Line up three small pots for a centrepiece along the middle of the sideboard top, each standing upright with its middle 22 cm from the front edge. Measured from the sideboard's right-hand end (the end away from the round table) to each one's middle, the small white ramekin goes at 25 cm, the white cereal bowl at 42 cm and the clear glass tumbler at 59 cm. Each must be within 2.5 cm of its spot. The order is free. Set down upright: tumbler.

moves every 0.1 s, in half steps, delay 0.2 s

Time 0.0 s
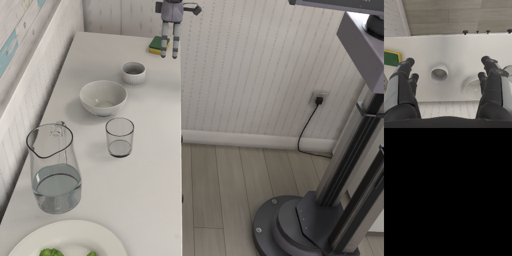C541 R495668550500600500502500400126t518426647i518574647m482574647r482426647e520606549

hold
R491500504500504500500t500506500i500494500m500494500r500506500
R476500509500508500500t500510500i500491500m500491500r500509500
R453500518500514500500t500508502i500489503m500489503r500511503
R432500526500522500500t500499500i500500499m500500499r500500499
R415500530500528500500t500500499i500498499m500498499r500502499
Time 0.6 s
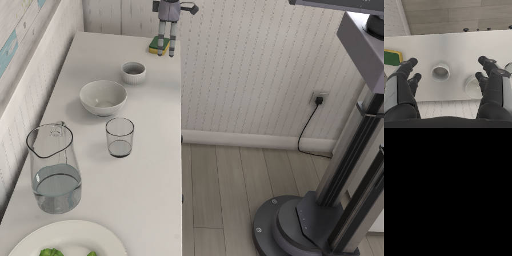C541 R492668551500600500498500400116t518434647i518566647m482566647r482434647e518606549

R412500532500530500500i500500498m500500498r500500498
R420500530500526500500t500503499i500499499m500499499r500501499
R433500524500522500500t500509502i500486502m500486502r500514502
R454500516501516503500t500518502i500473502m500473502r500527502
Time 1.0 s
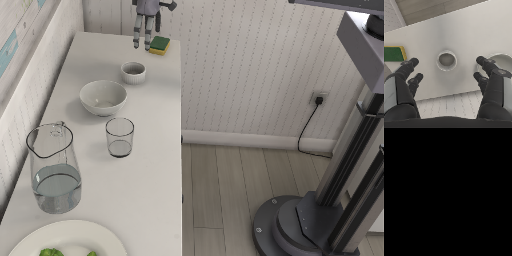C541 R474668558501600500478500403113t518435647i518564647m482564647r482436647e501606555

R473500509501510503500t500499500i500502500m500502500r500498500
R488500504
R496500502i500516498m500516498r500484498
hold
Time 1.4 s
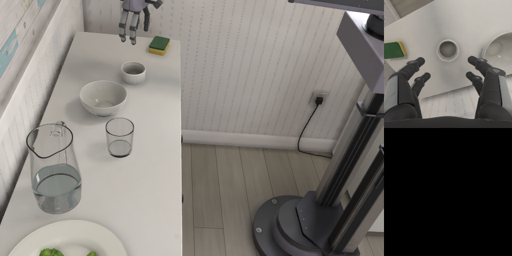C541 R465668561500600500468500405093t518443648i518552649m482552649r482448649e490606558

hold
hold
R500504500
R500516500e498516499
R500530500e497530501
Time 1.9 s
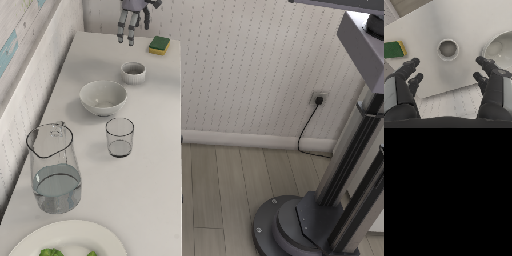C541 R465668561500600500468500405110t518437647i518563647m482563647r482437647e490606559

R500544500e497540501
R500556500e497544501
R500558500e497544501
R500558500e498544499
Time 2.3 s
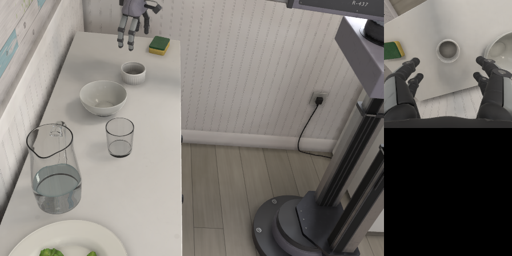C541 R465674561500600500468500405110t518437647i518563647m482563647r482437647e490612559

R500558500e498544499
R500556500e498544499
R500556500e498544499
R500558500e497544501
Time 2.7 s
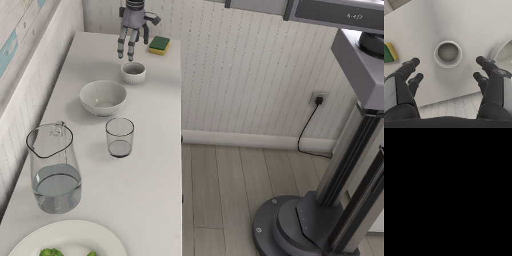C541 R465684561500600500468500405110t518437647i518563647m482563647r482437647e490622559

R500554500e497544501
R500542500e497542501
R500526500e498526499
R500506500
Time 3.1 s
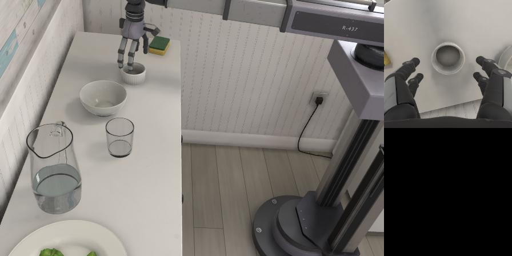C541 R465694561500600500468500405110t518437647i518563647m482563647r482437647e490632559

hold
hold
hold
R500502500
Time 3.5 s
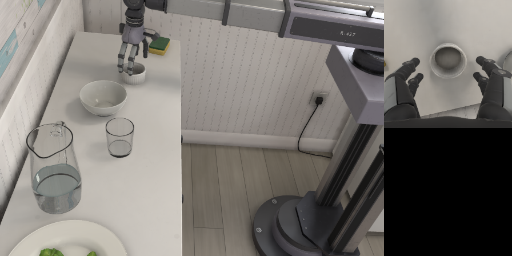C541 R465697561500600500468500405110t518437647i518563647m482563647r482437647e490635559

R500512500e497512501
R500530500e497528501
R500542500e497542501
R500546500e497546501
R500538500e497538501
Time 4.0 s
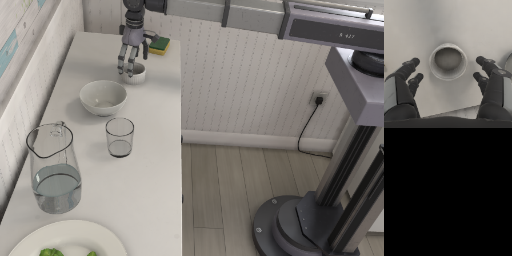C541 R465700561500600500468500405110t518437647i518563647m482563647r482437647e490638559

R500524500e497524501
hold
hold
hold
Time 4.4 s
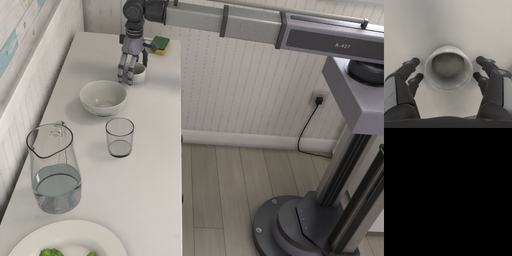C541 R465708561500600500468500405110t518437647i518563647m482563647r482437647e490646559

hold
Rt500504500i500497500m500497500r500503500
Rt500510500i500492500m500492500r500508500
Rt500512500i500489500m500489500r500511500
Ri500489500m500489500r500511500
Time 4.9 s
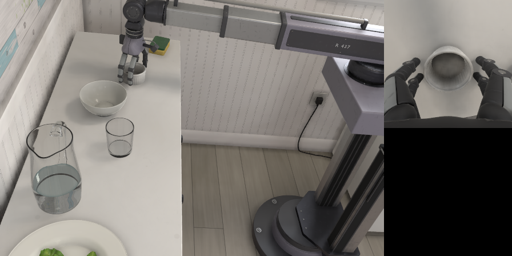C541 R465708561500600500468500405106t518439647i518561647m482561647r482439647e490646559

Rt500505500i500489500m500489500r500511500
Rt500503500i500488500m500488500r500511500
Rt500505500i500488500m500488500r500512500
Rt500507500i500501500m500501500r500499500
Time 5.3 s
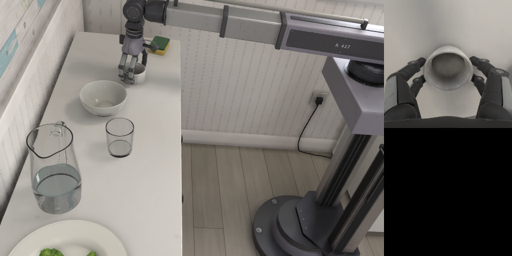C541 R465708561500600500468500405082t518450647i518548647m482548647r482452647e490646559

Rt500497500i500499500m500499500r500502500
Rt500503500i500487499m500487499r500513499
Rt500510499i500475496m500475496r500523497
Rt500517498i500472495m500472495r500529495
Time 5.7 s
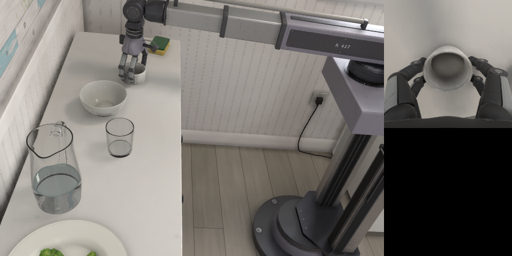C541 R465708561500600500468500405078t518451647i518546647m482546647r482453647e490646559

Rm500474496
Rt500516499r500529496
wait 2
R500498500
R500488500e498488499
R500474500e498474499
R500466500e498466499
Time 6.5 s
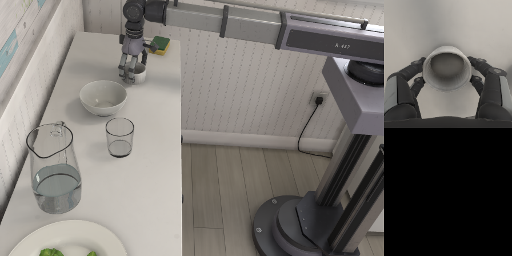C541 R465708561500600500468500405074t519453646i518543646m482543646r482454646e490646559

R500470500e498470499
R500484500
hold
hold
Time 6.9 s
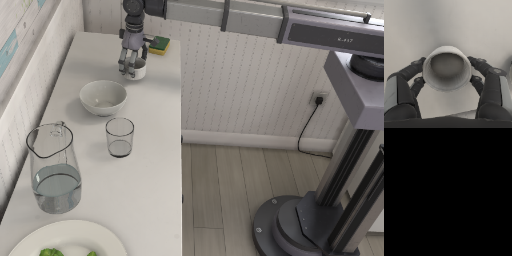C541 R465702561500600500468500405074t519453646i518543646m482543646r482454646e490640558

R492500514500504500500
R479500530500508500500
R465500549500514500500
R458500561500518500500
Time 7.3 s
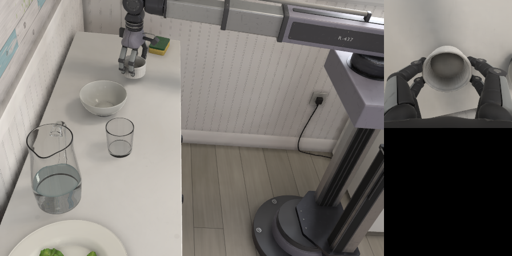C541 R464701562500600500467500406074t519453646i518543646m482543646r482454646e489640559

R459500562500518500500
R467500550500514500500
R477500533500510500500
R486500519
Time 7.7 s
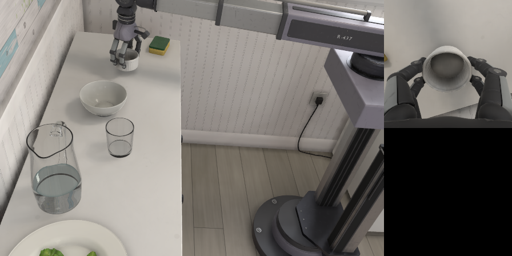C541 R456701574500600500456500410074t519453646i518543646m482543646r482454646e481640570

R495500508
hold
hold
hold
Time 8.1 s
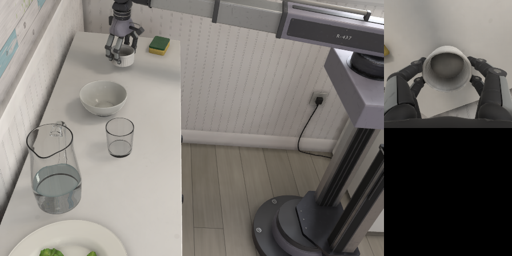C541 R452701579500600500452500412074t519453646i518543646m482543646r482454646e477640575

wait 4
R500504500
R500516500e498518499
R500530500e498532499
R500534500e498536499
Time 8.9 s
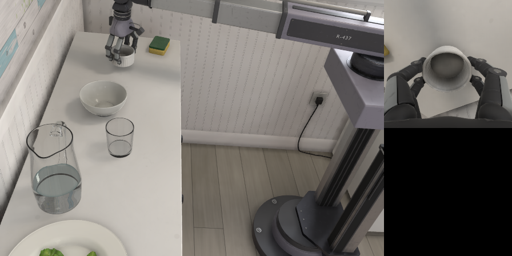C541 R452702579500600500452500412074t519453646i518543646m482543646r482454646e477640574

R500526500e498528499
Re498512499
hold
hold
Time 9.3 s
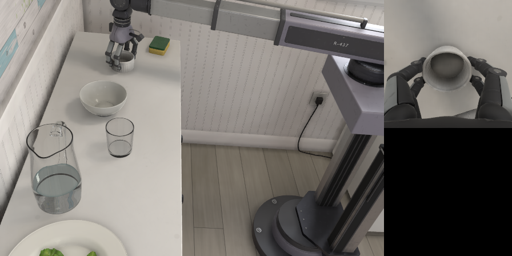C541 R452708579500600500452500412074t519453646i518543646m482543646r482454646e477646574

hold
R501500498t499514500i501476496m501476496r501524497
Rt499508501i501482499m501483499r501520499
Rt499488500i501508502m501508502r501494502
Rt500463492i500540494m500536496r500469496
Rt500455486i500551487m500548489r500456490
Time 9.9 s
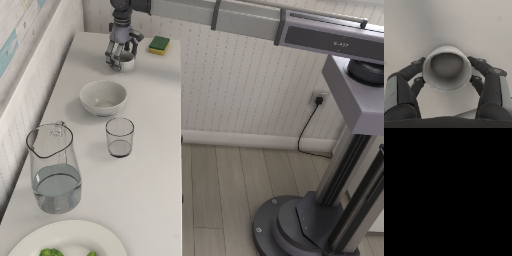C541 R452708579500600500452500412074t519452647i518543647m482543646r482454646e477646574

Rt500462482i500543484m500546482r500457484
Ri500525485m500529483r500473485
Rt500491493i500513491m500514490r500484489
Rr500492494
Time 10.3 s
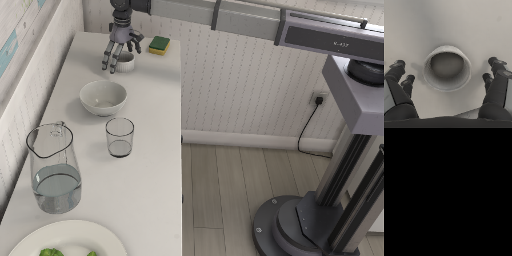C541 R452708579500600500452500412126t518408635i518589638m482588639r482413639e477646574

hold
Rt500499498
R500492500e498492499
R500474500e498474499
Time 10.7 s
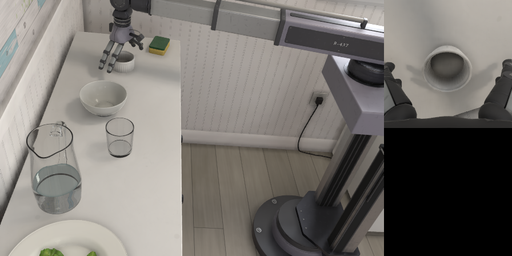C541 R452708579500600500452500412126t518399628i518602629m482602629r482398629e477646574

R500456500e498460499
R500448500e498454499
R500450500e498454499
R500458500e497458501
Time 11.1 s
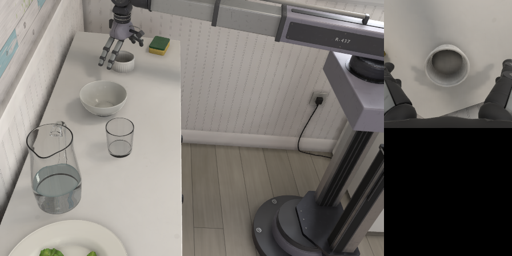C541 R452703579500600500452500412126t518399627i518603629m482602629r482398629e477641574

R500474500e497474501
hold
hold
hold
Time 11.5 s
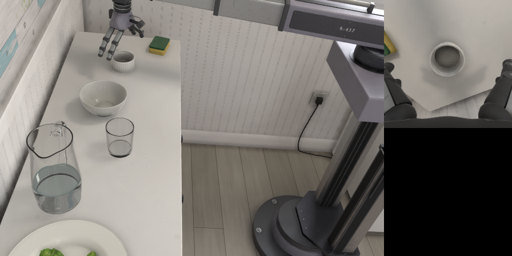C541 R452694579500600500452500412126t518399627i518603629m482602629r482398629e477633574

hold
R498500485t500503503i500496503m500496503r500504503
R496500465t500505504i500494504m500494504r500506504
R494500437i500495503
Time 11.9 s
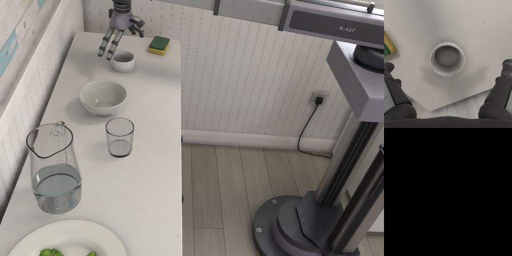C541 R452695578500600500452500412126t518399627i518602629m482602629r482398629e477633574

R492500418500502500500t500504503i500496502m500496502r500504502
R491500405t500504503i500499501m500498502r500502502
R490500399t500507505i500495504m500493505r500507505
R491500398t501500500i500499500m500500499r500501500
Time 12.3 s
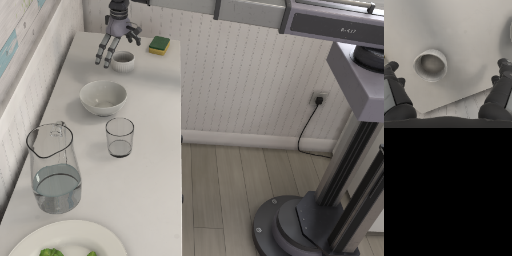C541 R451695564500600500452500412126t518405632i518596633m482595633r482404633e476633563

R491500398t500498499m500501499
R490500395t500497498
R490500399
R491500398
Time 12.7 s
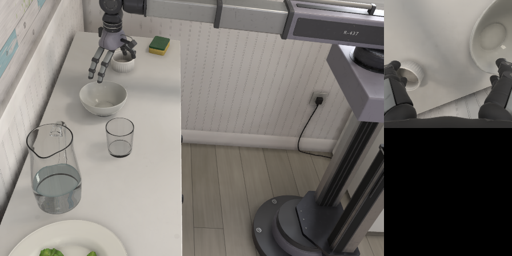C541 R449695541500600500452500412126t519406633i518594634m482594634r482406634e475633544

R490500402
R491500416
R494500437
R498500458
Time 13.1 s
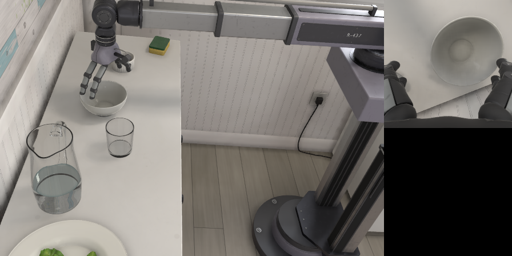C541 R447695520500600500452500412126t518406633i518594633m482595633r482406634e472633524

R498500473
hold
hold
hold
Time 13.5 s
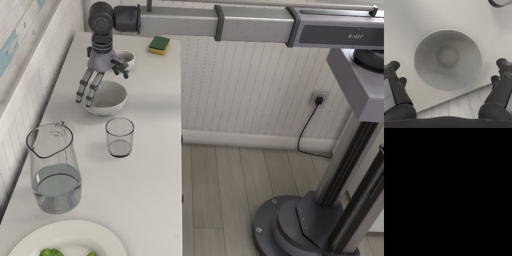C541 R446695512500600500452500412126t518406633i518594633m482595633r482406634e471633515

R500500500
R500502500
R500510500e498510499
R500524500e498524499
R500536500e498536499
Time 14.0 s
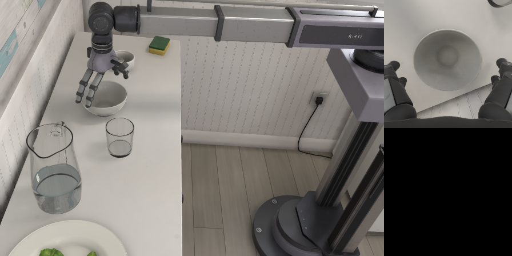C541 R446695512500600500452500412126t518406633i518594633m482595633r482406634e471633515

R500534500e498534499
R500522500e498522499
hold
hold
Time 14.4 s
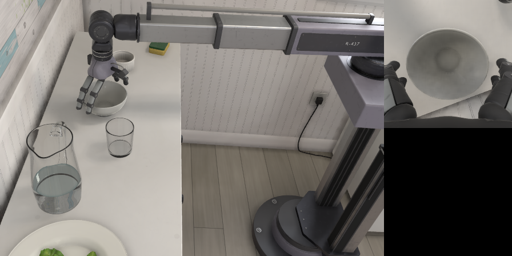C541 R446701512500600500452500412126t518406633i518594633m482595633r482406634e471639515

Rt500501501i500499500m500501499r500501500
Rt500507506i500493505m500495503r500507505
Rt500512509i500488508m500489507r500512508
Rt500513509i500488508m500489507r500512508
Rt500513508i500488508m500490507r500511508
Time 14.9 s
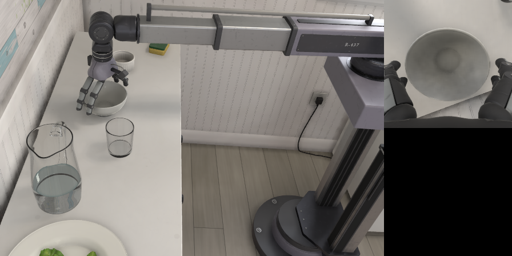C541 R446702512500600500452500412126t518408635i518592635m482594634r482408635e471640515

Rt500510505i500489506m500488507r500510506
Rt500499499i500501499m500488506r500497498
Rt500500499i500491504m500494503r500508503
Rt500509503i500481507m500485506r500520507
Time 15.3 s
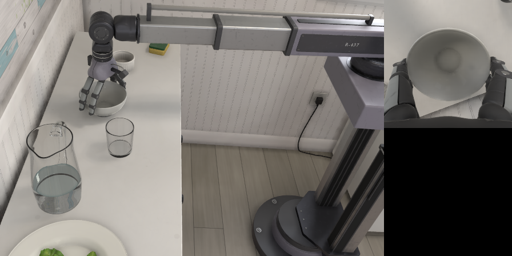C541 R446702512500600500452500412126t518421644i518583642m482583642r482419643e471640515

Rt500518506i500471509m500475508r500533510
Rt500518506i500470508m500473508r500533509
Ri500470508
hold
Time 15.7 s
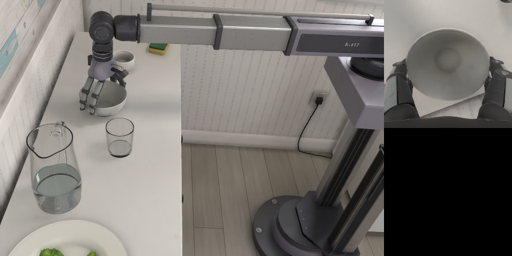C541 R446702512499600500452500412126t519423644i518579643m482579643r482422643e471640515

Rt500516505
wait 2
R500494500e498494499
R500482500e498482499
R500470500e498470499
R500466500e498466499
R500474500e498478499
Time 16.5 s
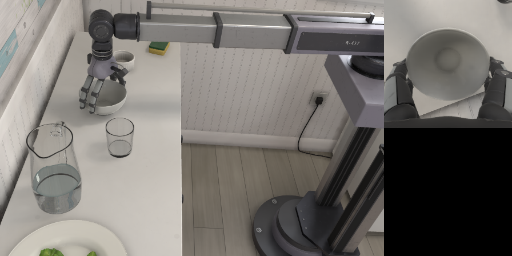C541 R446699512500600500452500412126t519423644i518579643m482579643r482422643e471639515

R500490500e498492499
Re500502500
hold
hold
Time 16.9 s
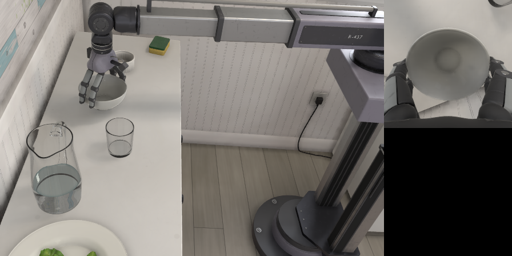C541 R446695512500600500452500412126t519423644i518579643m482579643r482422643e471633515

Rt499517505m500476507r500531508
R504498509500504500500
R508500529500510500500
R517500553500520500500
R522500575500530500500
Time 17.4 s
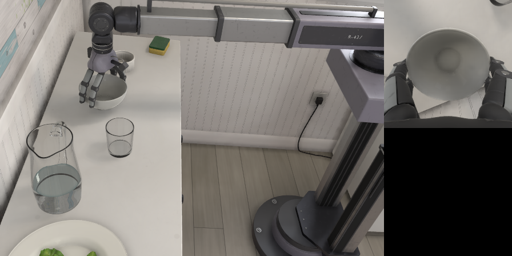C541 R447695513500600500450500413126t519424644i518579643m482580643r482422643e472634516

R525498581500534500500
R524498579500532500500
R519500561500526500500
R511500540500516500500
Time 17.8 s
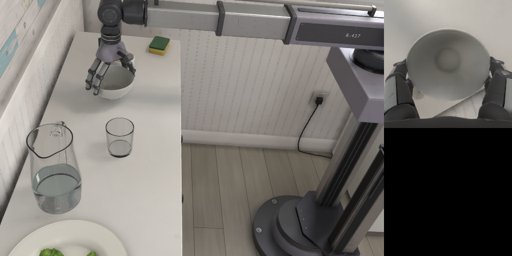C541 R451695529500600500433500426126t518424644i518579643m482580642r482422643e476634528

R505500519501508498500
R503498507
hold
hold
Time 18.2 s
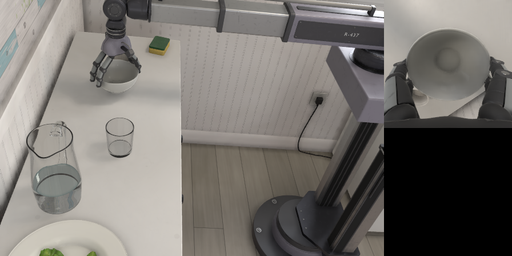C541 R453695536500600500425500434126t518424644i518579643m482580642r482422643e478634537

hold
R498504499e501508498
R500516500e503520499
R500530500e503532499
R501534498e503536499
